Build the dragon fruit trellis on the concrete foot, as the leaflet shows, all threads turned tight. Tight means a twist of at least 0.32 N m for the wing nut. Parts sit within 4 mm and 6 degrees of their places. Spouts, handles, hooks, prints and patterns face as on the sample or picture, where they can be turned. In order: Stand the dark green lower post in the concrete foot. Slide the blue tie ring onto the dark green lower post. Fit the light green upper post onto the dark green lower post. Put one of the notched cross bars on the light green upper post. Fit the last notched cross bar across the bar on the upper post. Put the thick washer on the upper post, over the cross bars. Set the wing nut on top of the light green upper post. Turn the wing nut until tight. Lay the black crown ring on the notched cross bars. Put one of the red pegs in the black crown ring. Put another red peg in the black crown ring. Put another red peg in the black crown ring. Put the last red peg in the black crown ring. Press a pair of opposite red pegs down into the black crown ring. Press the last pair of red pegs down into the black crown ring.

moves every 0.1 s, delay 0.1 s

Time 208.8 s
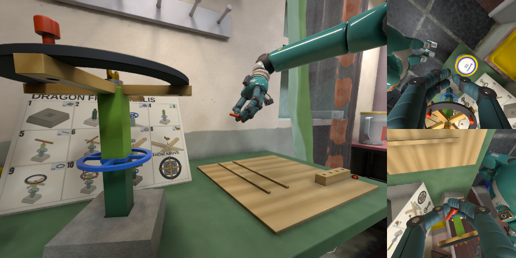C505 R534500356451576456539474411001t500490644i512501644m488516647e600454316 L425463256500600500417500556003t500511645i512491646m488491646e413410182 E460506

R465479492474525492500
R466479492473524491500
R466479492472523490500
R465479492471522490500
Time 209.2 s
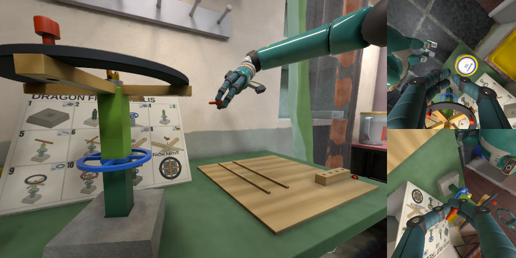C505 R518490352442564449500437422001t500490644i512501644m488516647e594454320 L425463256500600500417500556003t500511645i512491646m488491646e413410182 E460506

R465480492471520489500t500506498m500487495
R465481492470519489500
R463481492469518488500
R464481491469516487500
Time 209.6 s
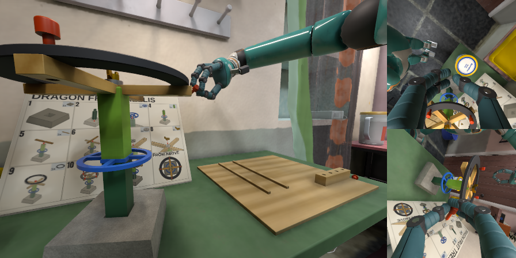C505 R502481349435549442468413462002t500490645i512501644m488515647e587454324 L425463256500600500417500556003t500511645i512491646m488491646e413410182 E460506

R463483491469515487500t500508497e481496506
R463484492469514487500
R462486491468513486500
R462489491468511486500
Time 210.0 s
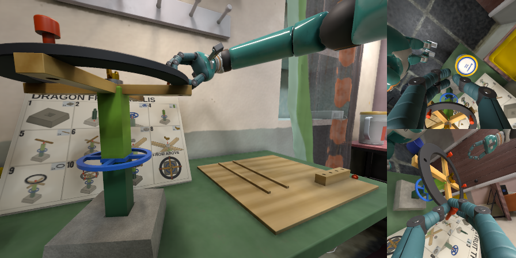C505 R485473345430534437447416513001t500490645i512501643m488515647e578453327 L425463256500600500417500556003t500511645i512491646m488491646e412410182 E460506

R462494491468509486500
R465498492471507487500
R477505495480505491500
R489511498489503495500
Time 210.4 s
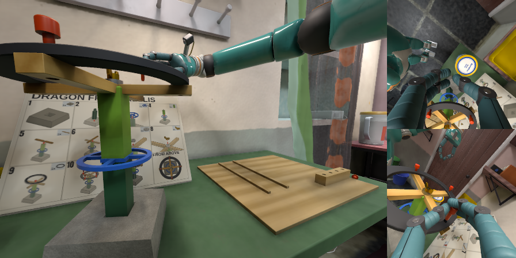C505 R470471341428520434436443552001t500490645i512501643m488515647e568454330 L425463256500600500417500556003t500511645i512491646m488491646e413410182 E460506

R497509499495501498500
hold
hold
hold
R499502501
